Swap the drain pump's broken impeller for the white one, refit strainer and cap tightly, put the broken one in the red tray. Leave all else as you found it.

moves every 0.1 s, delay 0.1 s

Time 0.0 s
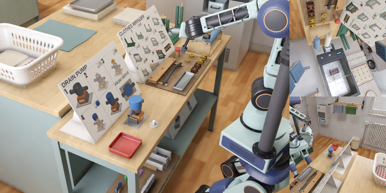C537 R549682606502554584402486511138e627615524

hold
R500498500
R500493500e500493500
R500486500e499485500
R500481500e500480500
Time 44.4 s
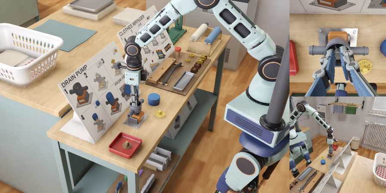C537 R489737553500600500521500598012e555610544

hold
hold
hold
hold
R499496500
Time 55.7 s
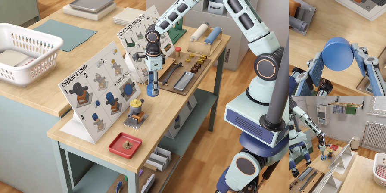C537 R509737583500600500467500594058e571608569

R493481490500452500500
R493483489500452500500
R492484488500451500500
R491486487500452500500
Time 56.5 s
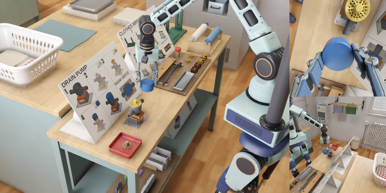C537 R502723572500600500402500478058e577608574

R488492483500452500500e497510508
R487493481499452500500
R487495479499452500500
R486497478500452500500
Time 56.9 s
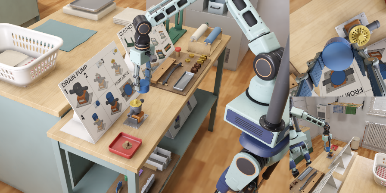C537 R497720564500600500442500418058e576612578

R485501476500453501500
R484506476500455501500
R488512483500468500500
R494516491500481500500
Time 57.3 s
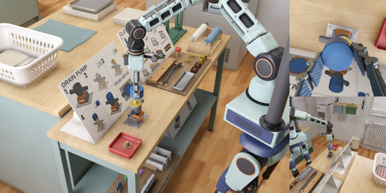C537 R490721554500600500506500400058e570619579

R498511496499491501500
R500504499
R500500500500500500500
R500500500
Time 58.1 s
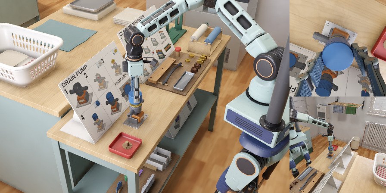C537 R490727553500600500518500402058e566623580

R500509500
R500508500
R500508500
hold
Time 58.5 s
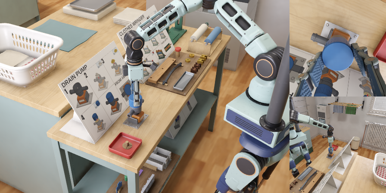C537 R489732553500600500518500402058e565625580

R500502500
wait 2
R500503500500513500500
R500503500500528500500
R500503500500540500500e498493492
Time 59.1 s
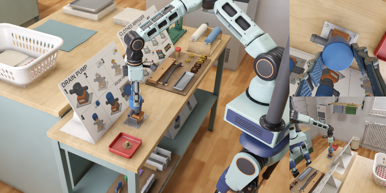C537 R489732553500600500510500401058e565625580

R500503500500549500500
R500503500500553500500
R500503500500554500500
R500503500500554500500
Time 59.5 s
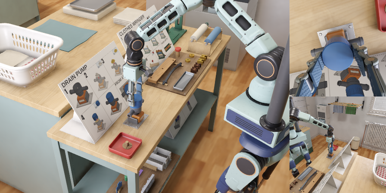C537 R489732553500600500445500416058e564621575

R500503500500554500500
R500503500500554500500
R500503500500553500500e496492486
R500503500500554500500
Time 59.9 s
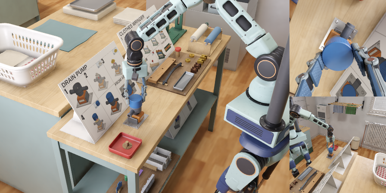C537 R489732553500600500402500480058e563616568

R500503500500553500500
R500502500500554500500
R500502500500554500500
R500502500500555500500
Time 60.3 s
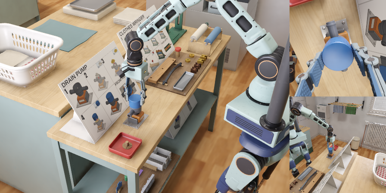C537 R489732553500600500417500556058e561612561

R500502500500554500500
R500502500500553499500
R500502500500553499500
R500502500500555500500
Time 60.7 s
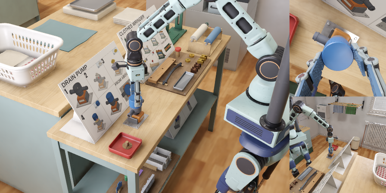C537 R489732553500600500483500598058e560609554

R500502500500555500500
R500502500500553500500
R500502500500553500500e496499486
R500502500500554500500
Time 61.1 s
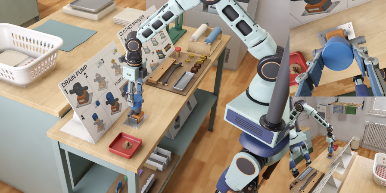C537 R489732553500600500559500581058e558608546

R500502500500555500500
R500502500500553500500
R500502500500553500500
R500502500500554500500
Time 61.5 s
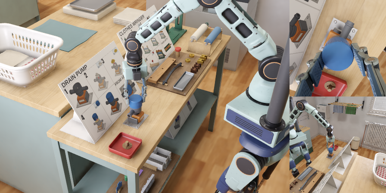C537 R489732553500600500599500514058e557607539

R500502500500554500500
R500502500500555500500
R500502500501554500500
R500502500500554500500
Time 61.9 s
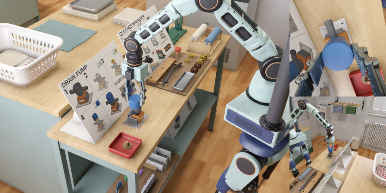C537 R489732553500600500579500439058e555608532

R500502500500551500500
R500502500501546499500
R500501500500535499500
R500501500500520500500
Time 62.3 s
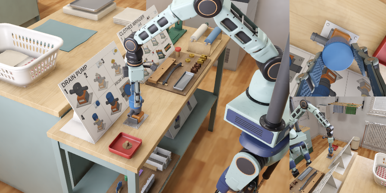C537 R489732553500600500516500401058e554609525

hold
hold
R500501500500500500512
hold
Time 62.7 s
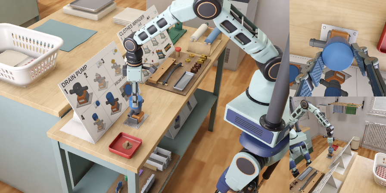C537 R489732553500600500499500400058e553610523

hold
hold
R500500500500498500500
R499500500500487500500
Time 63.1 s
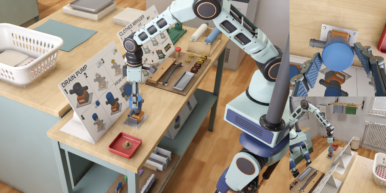C537 R489733553500600500499500400070e553610523

R499500500500473500500
R500500500500460500500e504496516
R500500500500451500500
R500500501500449500500
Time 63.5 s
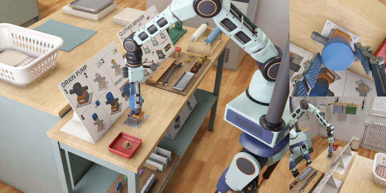C537 R489733552500600500536500407070e554609527

R500500500500448500500
R501500500499448500500
R500500500499447500500
R500500500500447500500
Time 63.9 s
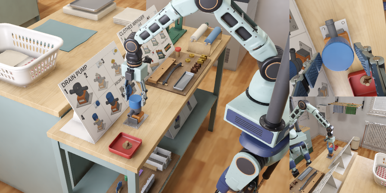C537 R489733553500600500591500459070e556608534

R500500500500446500500
R500500500500446500500
R500500500499448500500
R500500500499448499500
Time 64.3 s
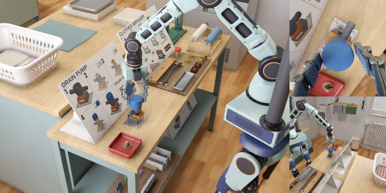C537 R489733553500600500593500537070e557608541

R500500500500447500500
R500500500500447500500
R501500500500447500500
R500501500500448500500
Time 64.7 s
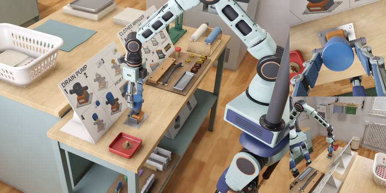C537 R489733553500600500538500593070e559609549

R500501500500447500500
R500500500500448500500
R500500500499447500500
R500500500499447499500
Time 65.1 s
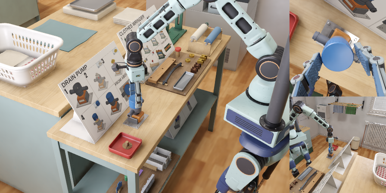C537 R489733553500600500460499592070e560610556

R500500500500446499500e504509520
R500500500500447500500
R500500500500447500500
R500500500500447500500
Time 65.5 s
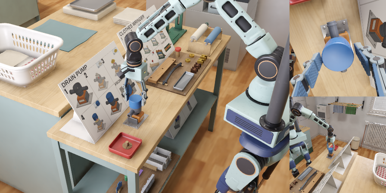C537 R489733553500600500407500536070e561614564

R500501500499447500500
R500501500499448500500
R500500500500447500500
R500499500500447501500
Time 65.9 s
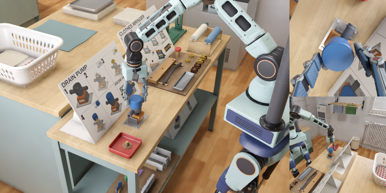C537 R489733553500600500409500458070e563618571

R500500500500447500500
R500500500500448500500
R500501499500449500500e503514516
R500500500500456500500
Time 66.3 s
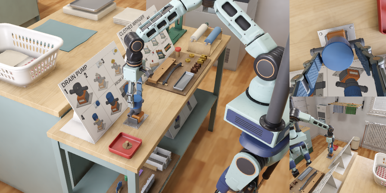C537 R489733553500600500467500406070e564622577

R500500500499466500500
R500500500500481500500
R500500500500494500500
hold
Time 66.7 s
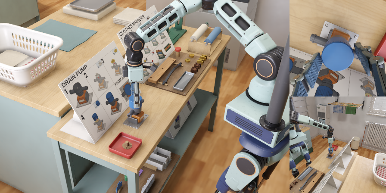C537 R489733553500600500517500402070e565626581

hold
R500501500500501500460
R500500500500500500460
R500500500500500500460
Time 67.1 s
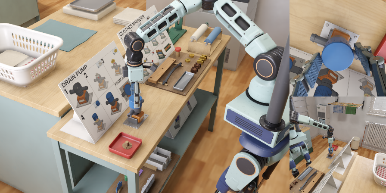C537 R489733553500600500518500402070e565626581

hold
hold
R500500500500500500460
R500500500500500500460
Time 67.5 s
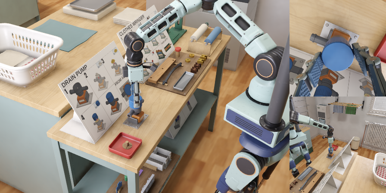C537 R489733553500600500518500402058e565626581

R500500500500500500490
R500500500500502500490
R500500500500513500490
R500500500500527500500
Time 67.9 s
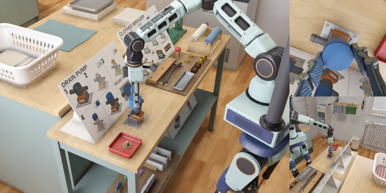C537 R489733553500600500517500401057e565626581

R500500500500540500500
R500501500500549500500
R500501500500552500500
R500501500500553500500
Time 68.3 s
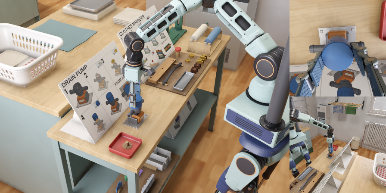C537 R489733553500600500463500407057e564622577

R500501500500553500500e497490487
R500501499500554500500
R500501499500552500500
R500501499500552500500
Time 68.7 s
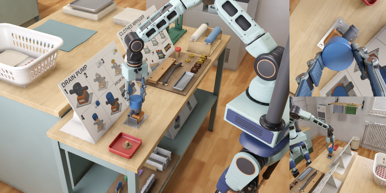C537 R489733553500600500407500463057e563617571

R500501499500553500500
R500501499500553500500
R500501499500553500500
R500501499500553500500
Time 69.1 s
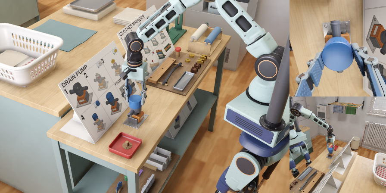C537 R489733553500600500409500540057e561613563

R500501500500553499500
R499501500500553499500
R499501500500553499500
R499501500500553500500e497497486
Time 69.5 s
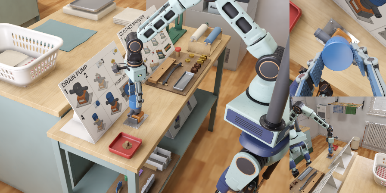C537 R489733553500600500465500594057e560610555

R499501500500554500500
R499501500500553500500
R499501500500553500500
R499501500501553500500
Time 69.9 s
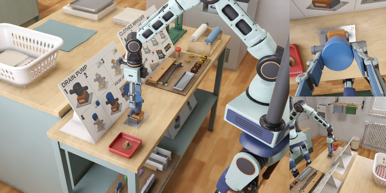C537 R489733553500600500543500590057e558609549

R499501500501553500500
R499501500501553500500
R500501500501552500500
R500501500500553500500
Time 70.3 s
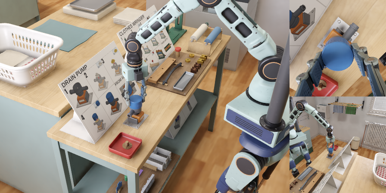C537 R489733553500600500594500533057e557608541

R500501500500554500500
R500501500500553499500
R500501500501552499500
R500501500501553499500
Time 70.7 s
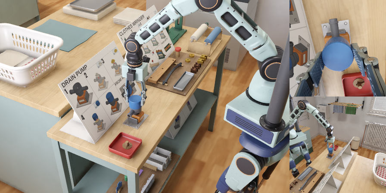C537 R489733553499600500589500455057e555608534

R500501500500552499500
R500501501500551500500e496503487
R500501500500545500500
R500501500500534500500
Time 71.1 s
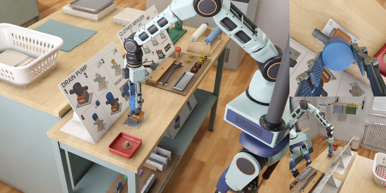C537 R489733553500600500531500405057e554609527

R500501500500520500500
hold
hold
hold
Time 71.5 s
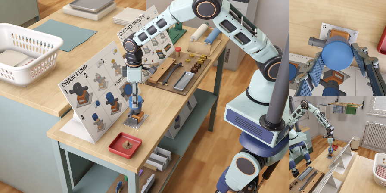C537 R489733553500600500502500400058e553610524

R501501500500504499527
hold
hold
hold
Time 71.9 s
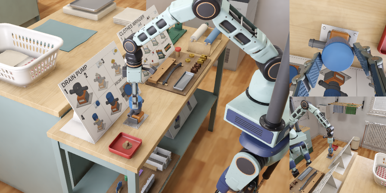C537 R489734553500600500499500400073e553610524

hold
hold
R500494500
R500485500
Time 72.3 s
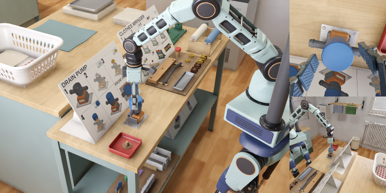C537 R489733553500600500498500400085e552610524

R501478500501497502500
R502474499502493506500
R505476499502490509500
R508480498503488510500
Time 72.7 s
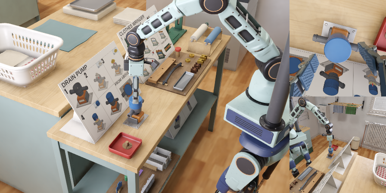C537 R490724552494600502505502400085e558605523

R510485498504487510500
R510487497504487510500
R512489497505487510500
R513490497505488510500
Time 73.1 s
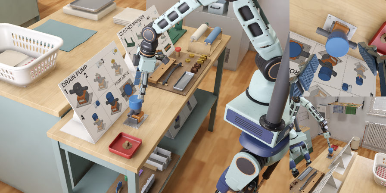C537 R494717551478597505523510403085e571594524

R513491496506488510500
R514491497506488509500
R515491496507488509500
R516491496507488509500
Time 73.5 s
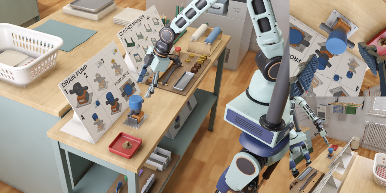C537 R500713550462592508538523411085e584587525

R515491496506490507500
R512491497505493506500
R508493498503496504500
R504497499501498501500
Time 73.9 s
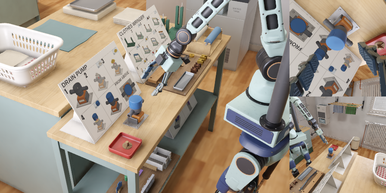C537 R506709549451587510546536419085e596583527

R500500500
hold
hold
hold
